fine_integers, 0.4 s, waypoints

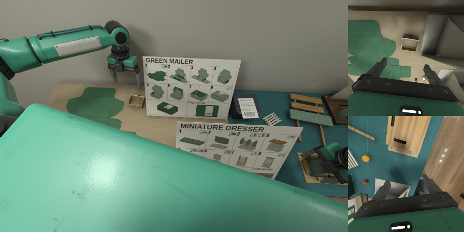R 381 -440 140, 1 0 -100, -77 -64 -1, 90. L 503 377 179, -23 -3 -97, 10 -99 0, 104. Base. Camera 115 20 752, 44 15 -88, 32 -95 0
38146,-43962,14015,-28416,13298,-148,9022,50300,37690,17949,31021,1606,-3571,10400,0,0,0

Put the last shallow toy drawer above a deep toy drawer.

38159,-43969,14013,-28411,13296,-141,9022,51474,39217,8625,30908,1906,-4326,10400,4,10,2
